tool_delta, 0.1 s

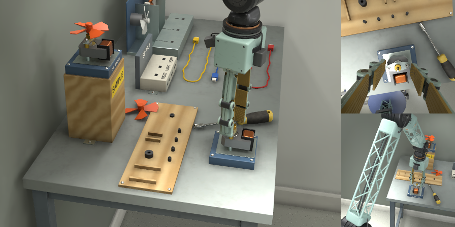R 174 739 1192, 0 100 0, 49 0 87, 66. Camera 841, 1 52 85, 100 -2 0

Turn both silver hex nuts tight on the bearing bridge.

R500500499500500463499
